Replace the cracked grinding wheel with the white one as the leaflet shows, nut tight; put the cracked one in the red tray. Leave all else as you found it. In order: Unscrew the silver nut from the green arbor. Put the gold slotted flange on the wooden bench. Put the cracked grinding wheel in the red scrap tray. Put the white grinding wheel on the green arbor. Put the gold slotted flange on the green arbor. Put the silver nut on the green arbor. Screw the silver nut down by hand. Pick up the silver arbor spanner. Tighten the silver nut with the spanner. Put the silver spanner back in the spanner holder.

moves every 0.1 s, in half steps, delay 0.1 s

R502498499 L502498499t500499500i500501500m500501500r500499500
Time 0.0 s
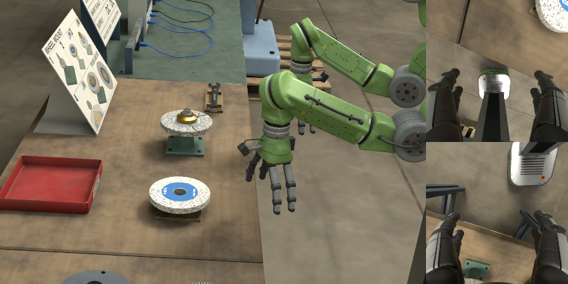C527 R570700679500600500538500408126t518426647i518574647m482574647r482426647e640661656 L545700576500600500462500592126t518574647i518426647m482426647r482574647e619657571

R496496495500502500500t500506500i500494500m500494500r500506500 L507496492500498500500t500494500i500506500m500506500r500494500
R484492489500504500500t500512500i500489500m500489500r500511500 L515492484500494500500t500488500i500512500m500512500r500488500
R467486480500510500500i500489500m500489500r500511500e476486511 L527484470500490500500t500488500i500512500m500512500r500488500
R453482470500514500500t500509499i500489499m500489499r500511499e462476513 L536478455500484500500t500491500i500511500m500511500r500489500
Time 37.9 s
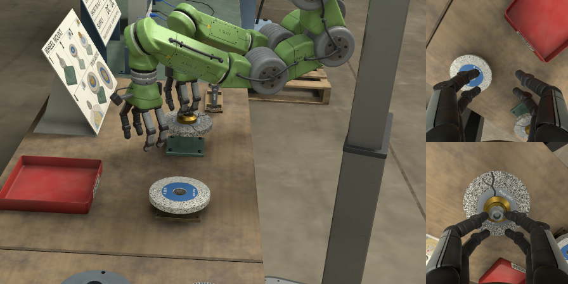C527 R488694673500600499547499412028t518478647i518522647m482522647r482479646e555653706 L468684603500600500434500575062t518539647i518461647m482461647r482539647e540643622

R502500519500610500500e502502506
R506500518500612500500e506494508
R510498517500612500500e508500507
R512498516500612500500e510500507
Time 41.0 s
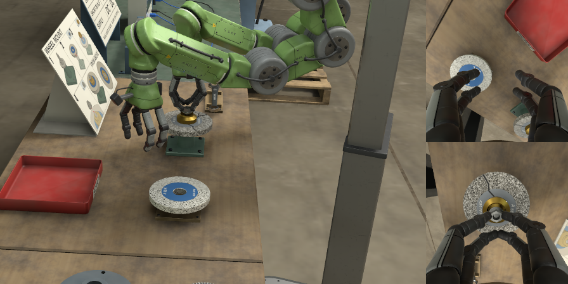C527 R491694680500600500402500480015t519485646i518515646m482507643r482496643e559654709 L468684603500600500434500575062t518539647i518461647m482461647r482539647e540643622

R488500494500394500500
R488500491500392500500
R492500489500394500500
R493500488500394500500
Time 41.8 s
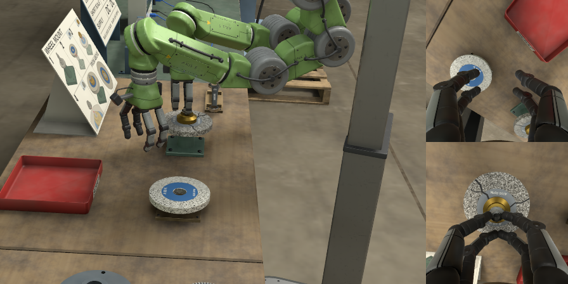C527 R488694674501600500523500403015t519485646i518516646m482507643r482496643e556646707 L468684603500600500434500575062t518539647i518461647m482461647r482539647e540643622

R509498488500392500500
R512498489501394502500
R516498491500394503500
R516498495498394501500
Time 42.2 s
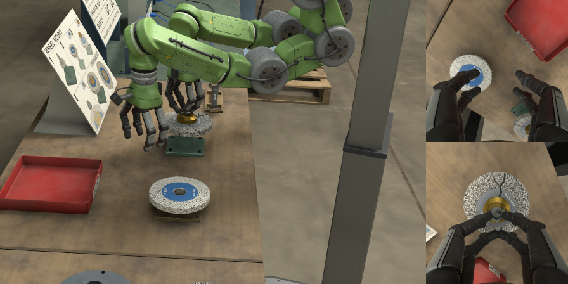C527 R490694672501600500586499450014t519486646i518516647m482507643r482496643e557643706 L468684603500600500434500575062t518539647i518461647m482461647r482539647e540643622

R518498497500392500500
R518500501501392502500
R518498504498394501500e518480507
R516498508498394501500e516486508
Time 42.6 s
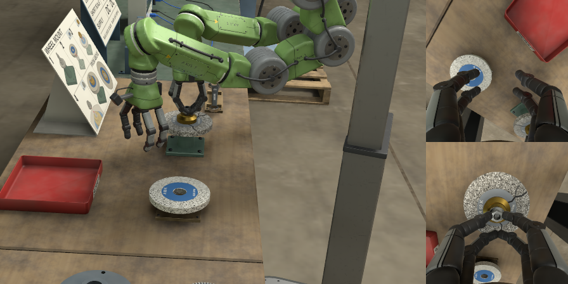C527 R494694671501600500596499529014t519486646i518516646m482507643r482496643e560640707 L468684603500600500434500575062t518539647i518461647m482461647r482539647e540643622

R516498511498394501500e514500509
R514498512500400500500i501476488e513508508
R509496508500438500500
R504492505500478500500
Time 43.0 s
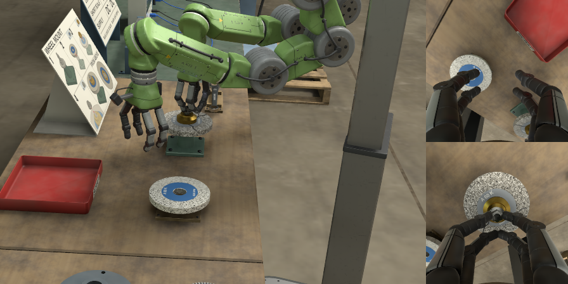C527 R496693673500600500551499586014t519486646i518516647m482507643r482496643e564639709 L468684603500600500434500575062t518539647i518461647m482461647r482539647e540643622

hold
R503496500
hold
hold
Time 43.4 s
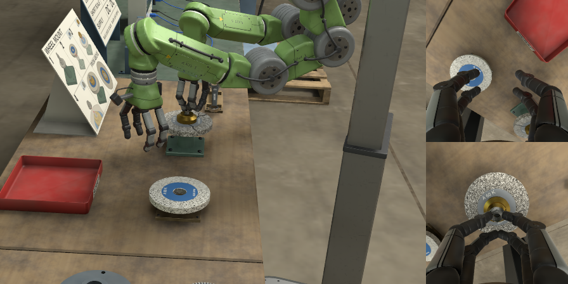C527 R496692673500600500547499588014t518486646i518516647m482507643r482496643e564639709 L468684603500600500434500575062t518539647i518461647m482461647r482539647e540643622

R502486503
R502474506e498502501 Le500498500
R499472526498500501500e500506507
R494478549e505508516 L504498505e500498500
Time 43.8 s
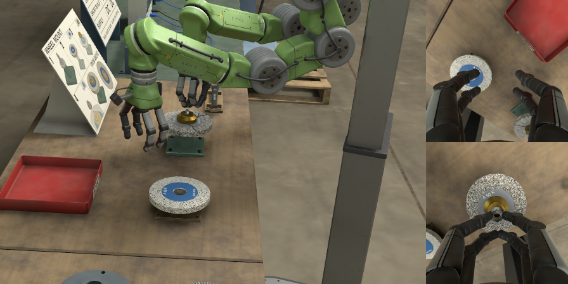C527 R496689674500600500547500588014t518486646i518516647m482507643r482496643e564638709 L468684603500600500434500575062t518539647i518461647m482461647r482539647e540643622

R492490576 L502500523
R490502593 L504504545
R489506598 L504506572
R487508600 L506508591
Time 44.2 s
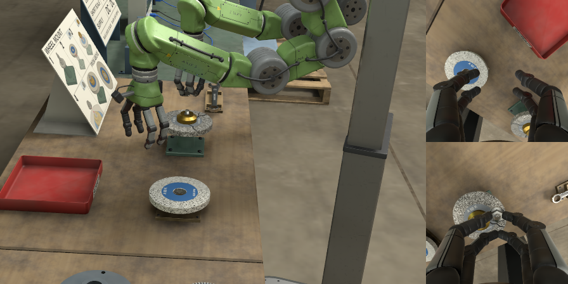C527 R494688691500600499548501588014t518486646i518516647m482507643r482496643e566640714 L468685610500600500434500575062t518539647i518461647m482461647r482539647e541643623

R487508600 L506510595
R489508598 L509510596e510506517
R489508598 L515508596
R489508598 L521506594
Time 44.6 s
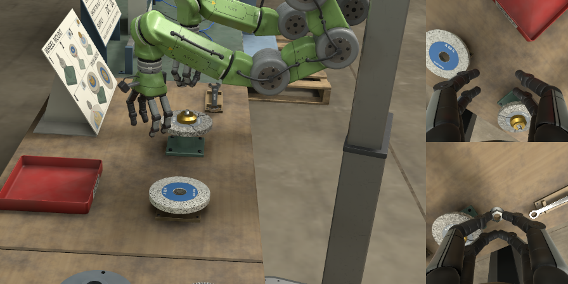C527 R490690713500600499547501588014t518486646i518516647m482507643r482496643e566639719 L470687631500600499434501575062t518539647i518461647m482461647r482539647e543646627

R488506597 L527506592
R486506595 L534506592
R490504583e480512520 L542504589e517500510
R494504565 L548504584
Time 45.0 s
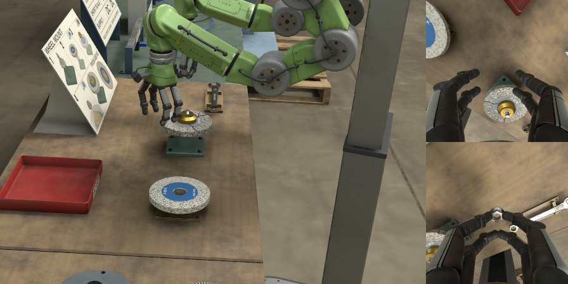C527 R487691734500600499548501588014t518486646i518516647m482507643r482496643e563639724 L476688651500600499434500575062t518539647i518461647m482461647r482539647e546648630

R497502542 L553504580
R499500526 L556504575
R500498513 L551502562
L540502547
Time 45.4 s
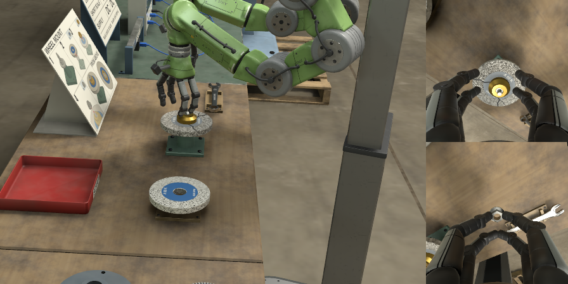C527 R486692743500600499547500588014t518486646i518516647m482507643r482496643e561640727 L487689669499600499434500575062t518539647i518461647m482461647r482539647e550649631

L528500534
L518500521
L510500510
Rt500514494i501475488
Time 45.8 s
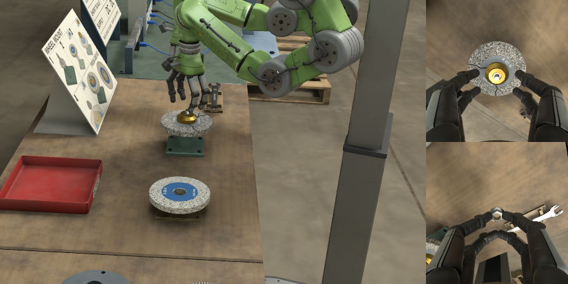C527 R486692744500600500547500588014t518486646i518516647m482507643r482496643e560640727 L492690676500600500434500575062t518539647i518461647m482461647r482539647e552650632

hold
hold
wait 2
R500498497 L502502499
hold
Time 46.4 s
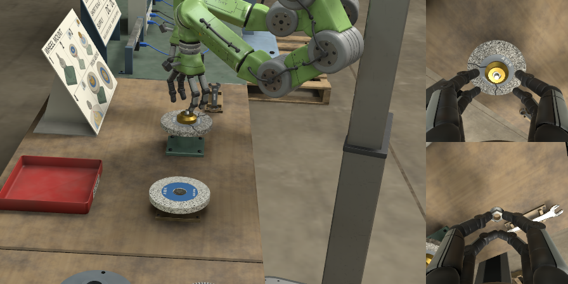C527 R486692743500600500548500588014t518486646i518516647m482507643r482496643e561640727 L492690676500600500434500575062t518539647i518461647m482461647r482539647e552650632

hold
hold
L502508499
L503518498e505502496
Re500496500 L500526497e505508496
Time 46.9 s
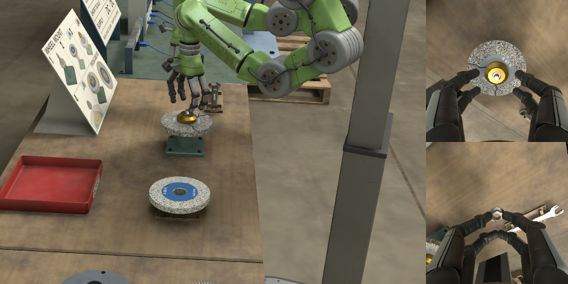C527 R486692743500600500548500588014t518486646i518516647m482507643r482496643e560640727 L492691676500600500434500575062t518539647i518461647m482461647r482539647e552650632

L502534499
L502532499
L502524499
R502500499 L503518498
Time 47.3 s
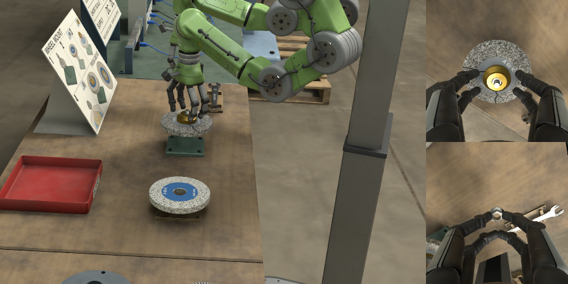C527 R486692743500600500548500588014t518486646i518516647m482507643r482496643e560640727 L492698676500600500434500575062t518539647i518461647m482461647r482539647e552653631

L503512498
L502504499
hold
hold
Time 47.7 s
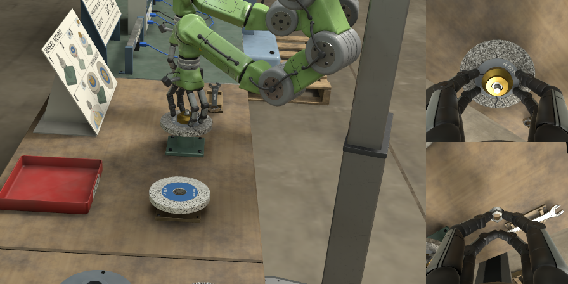C527 R486692743500600500548500588014t518486646i518516647m482507643r482496643e560640727 L492701675500600500434500575062t518539647i518461647m482461647r482539647e553655631

Lt500497500i500503500m500503500r500497500
Lt500492500i500508500m500508500r500492500
Lt500488500i500512500m500512500r500488500
Lt500498500i500502500m500502500r500498500
Lt500494499i500509498m500509498r500491498
Lt500489497i500516495m500517495r500483495
Lt500482495i500526492m500527492r500473492
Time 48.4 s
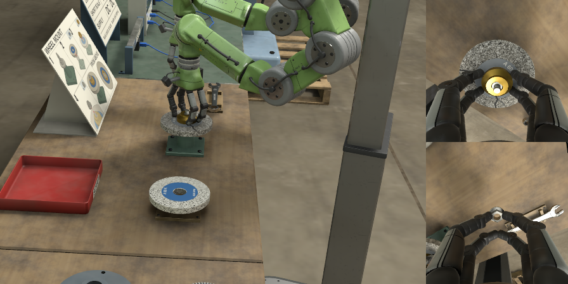C527 R486692743500600500548500588014t518486646i518516647m482507643r482496643e560640727 L492701675500600500434500575046t518531647i518469647m482469647r482531647e553655631

Lt500484495m500525492
Lr500475492
L502490499i500522493
L502478499
L502464499
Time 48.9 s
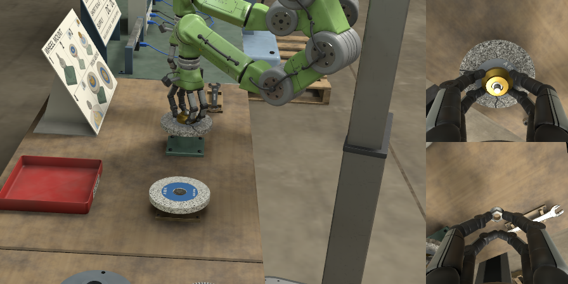C527 R486692743500600500548500588014t518486646i518516647m482507643r482496643e560640727 L492700675500600500434500575039t519528646i518473646m482472646r482529646e553654631

L500454497
L494454485
L484456469
L468472441
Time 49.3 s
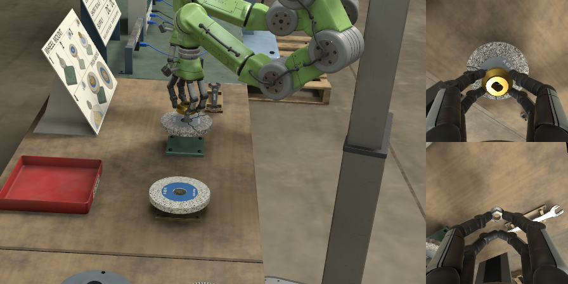C527 R486692743500600500548500588014t518486646i518516647m482507643r482496643e560640727 L491692674500600500434500575039t519528646i518473646m482472646r482529646e552650631

L455490416
L449498406500498500500
L448498407
L449504408
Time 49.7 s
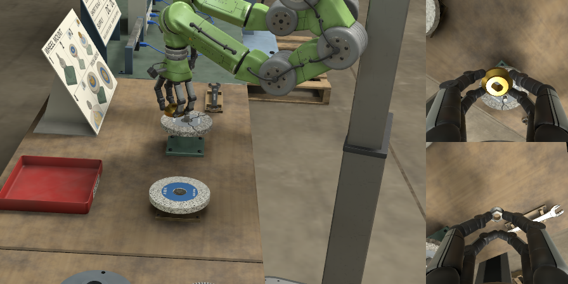C527 R486692743500600500548500588014t518486646i518516647m482507643r482496643e560640727 L482689658500600501433500575039t519528646i518473646m482472646r482529646e551647630

L453516410
L460542423
L468568441
L482588466
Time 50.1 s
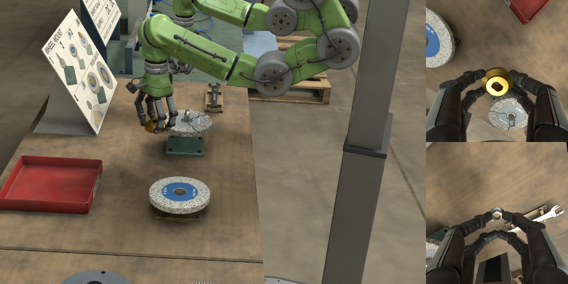C527 R486692743500600500548500588014t518486646i518516647m482507643r482496643e560640727 L472694639501600501433500574039t519528646i518473646m482472646r482529646e546648628

L495596486
L502586499
L504568502
L504548502
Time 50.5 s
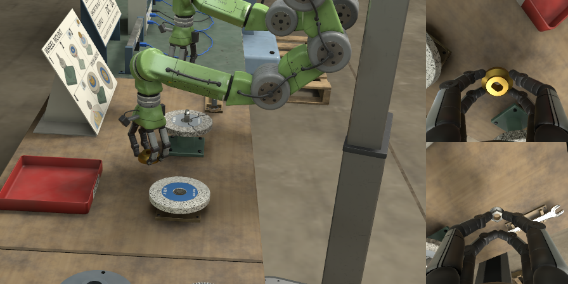C527 R485692743500600500548500588014t518486646i518516647m482507643r482496643e560640727 L469714634501600500433501574039t519528646i518473646m482472646r482529646e545656628

L502534503
L501520502
L503510500
L503502500
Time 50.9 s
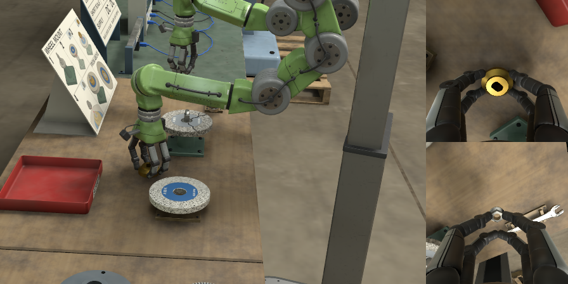C527 R486692743500600500548500588014t518486646i518516647m482507643r482496643e560640727 L469723635500600500433500574039t519528646i518473646m482472646r482529646e546659628

L503500500
hold
Rt500513495i501475487
L503500500t499489497i501517495m501518495r501481495
Lt500496499i500506499m500506499r500493499
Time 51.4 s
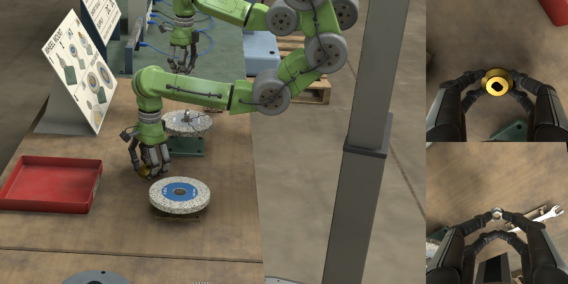C527 R486692743500600500548500588014t518486646i518516647m482507643r482496643e560640727 L469723635500600500433500574039t519528646i518473646m482472646r482529646e546659628

Lt500501500i500499500m500499500r500501500
Lt500501500i500499500m500499500r500501500
Lt500502500i500498500m500498500r500502500
Lt500502500i500498500m500498500r500502500
Lt500506500i500494500m500495500r500505500
Lt500513500i500487500m500489500r500511500
Lt499516500i500483500m500484500r500515500
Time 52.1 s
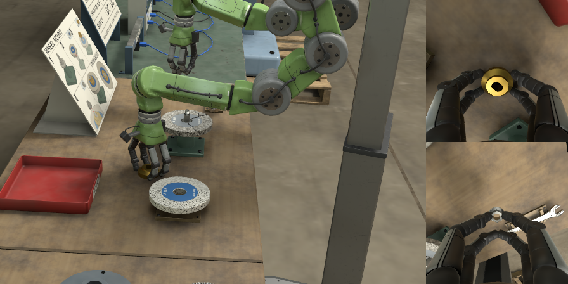C527 R486692743500600500548500588014t518485646i518516646m482507643r482496643e560640727 L469723635500600500433500574047t519532646i518469646m482468646r482533646e546659628

Lt499518500i500481500m500482500r500519500
L500498500t500517500i500481500m500481500r500519500
Lt500518500i500481500m500481500r500519500
Lt500519500i500481500m500481500r500519500
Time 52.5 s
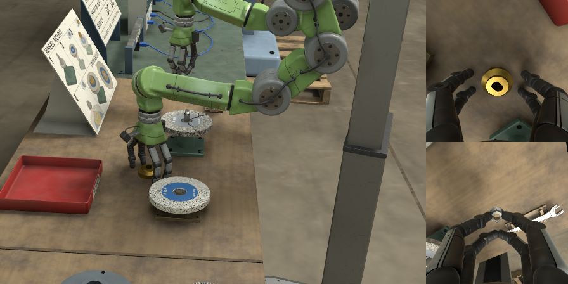C527 R486692743500600500548500588014t518485646i518516646m482507643r482496643e560640727 L469723635500600500433500574088t518552646i518448646m482449647r482552647e546659628

Lt500515501i500483500m500483500r500516500
hold
Lt500504500
Lr500501500
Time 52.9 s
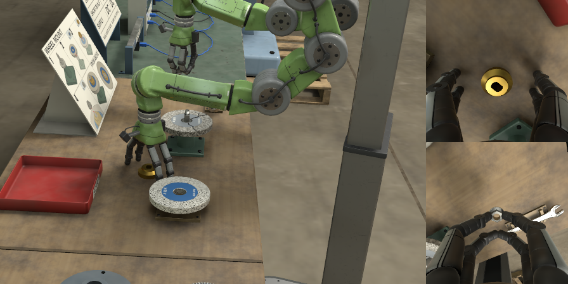C527 R486692743500600500548500588014t518485646i518516646m482507643r482496643e560640727 L469723635500600500433500574126t518573647i518426646m482427647r482573647e546659628

hold
hold
hold
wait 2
L503494500
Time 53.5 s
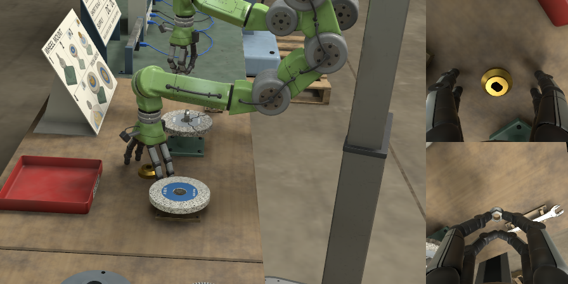C527 R486692743500600500548500588014t518485646i518516646m482507643r482496643e560640727 L469723635500600500433500574126t518574646i518425646m482426647r482574647e546659628

L503476500
L502456499
L502432499
L503414500
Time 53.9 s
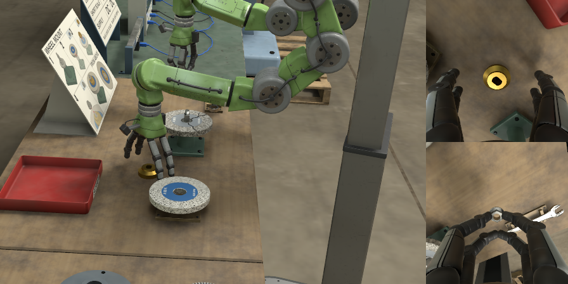C527 R486692743500600500548500588014t518485646i518516646m482507643r482496643e560640727 L469717635500600500433500574126t518574647i518425646m482426647r482574647e546658628

L503406500
L504406505
L515416524
L526434545
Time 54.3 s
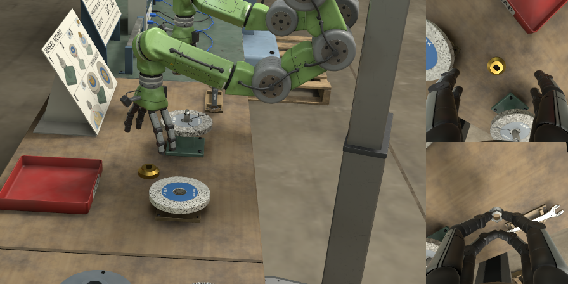C527 R486692743500600500548500588014t518485646i518516646m482507643r482496643e560640727 L470697636499600500433499574126t518574647i518426646m482426647r482574647e545651628

L538462564
L546484578
L550496583
L550500583
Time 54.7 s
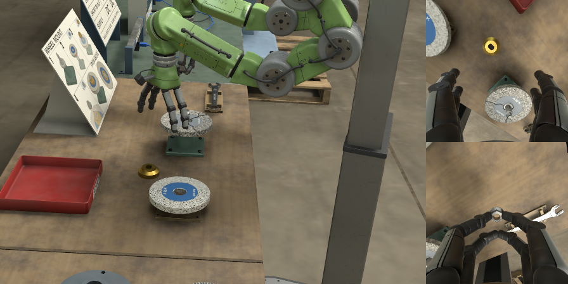C527 R486692743500600500548500588014t518485646i518516646m482507643r482496643e560640727 L478689651499600500433500574126t518574647i518426646m482426647r482574647e549648629

L550500583502502499500
L547500580
L540500567
L532500553
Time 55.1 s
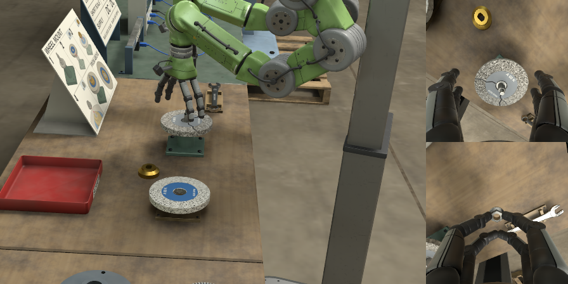C527 R486692743500600500548500588014t518485646i518516646m482507643r482496643e560640727 L488690668499600500434500575126t518574647i518426646m482426647r482574647e552649630

L523498538
L516500525
hold
L504498502
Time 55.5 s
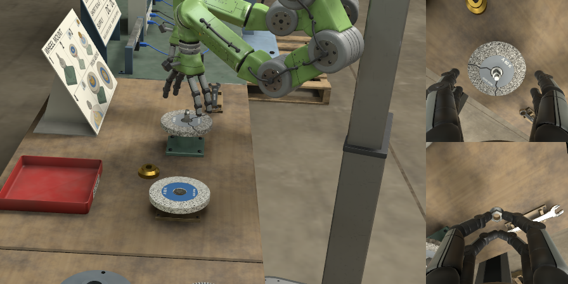C527 R486692743500600500548500588014t518485646i518516646m482507643r482496643e560640727 L492690676500600500434500575126t518574647i518426646m482426647r482574647e552650632

hold
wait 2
Lt500505498i500496498m500495498r500505498
Lt500514492i500486493m500486493r500514493
Lt500522485i500477486m500477486r500523486
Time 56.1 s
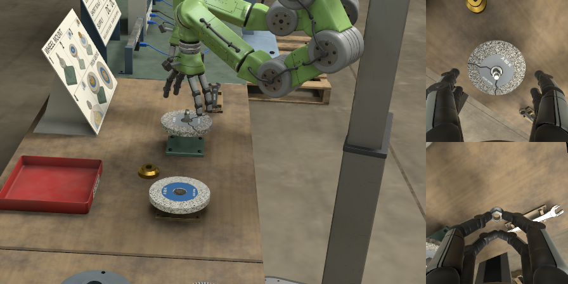C527 R486692743500600500548500588014t518485646i518516646m482507643r482496643e560640727 L492689676500600500434500575126t518575646i518425646m482425647r482575646e552650632

Lt500523483i500476484m500477484r500524484
Lt500515487m500483487
hold
Rm500489494r500512493 Lt500501498r500503497
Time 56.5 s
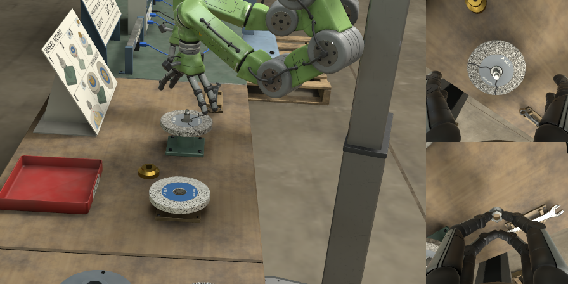C527 R486692743500600500548500588014t518485646i518516646m482507643r482496643e560640727 L492689676500600500434500575126t518600629i518401631m482401632r482599632e552650632

Rt500514494
Rm500488494 L503502500t500497502i500503501m500503502r500497501
Rm500489494r500511493 L503514500t500492507i500509505m500510506r500491505
Rm500488494r500512494 L502528499t500498502i500503502m500503503r500497502
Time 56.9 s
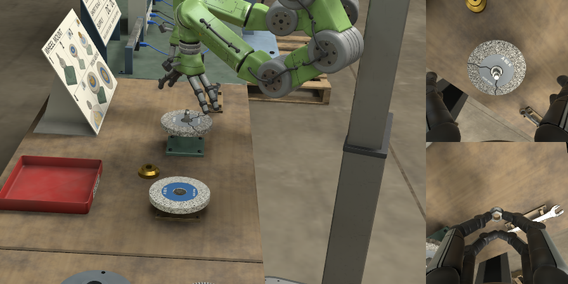C527 R486692743500600500548500588014t518485646i518516646m482507643r482496642e560640727 L492690676500600500434500575126t518600628i518400630m482399630r482600630e552650632

L500544497t500488507i500517510m500518511r500483510
L503558498t500496503i500504502m500504501r500496502
L502552499500500500500t500496504i500504502m500502500r500496502
L502542499t500500502i500498499m500498498r500502499
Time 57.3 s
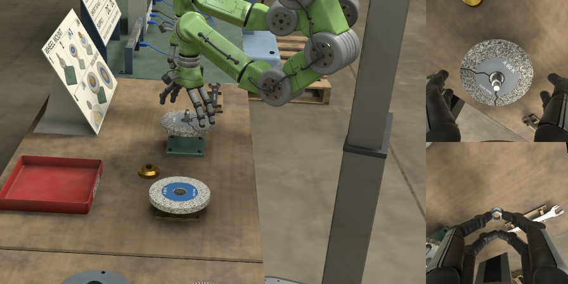C527 R486692743500600500548500588014t518485646i518516646m482507642r482496643e560640727 L492701676500600500434500575126t518591635i518412637m482412637r482589637e553655631

L502528499t500495502i500514507m500514507r500486507
L504518499t500499501i500501500m500501501r500499500
L503508498i500499499r500501499
L502502499i500493496r500507496
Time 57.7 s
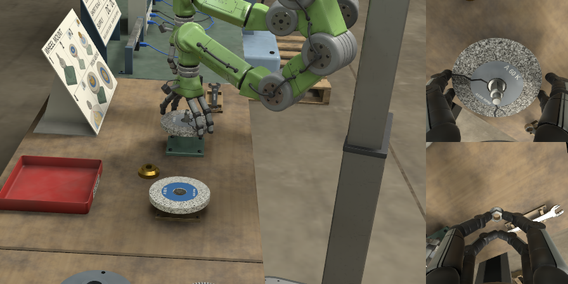C527 R486692743500600500548500588014t518485646i518516646m482507642r482496643e560640727 L492707676500600500434500575126t518589637i518416639m482415639r482584639e553658631

hold
hold
Lt500495503i500501501m500503502r500499501
Lt500490507i500507506m500509506r500493506
Lt500487509i500511508m500512508r500489508
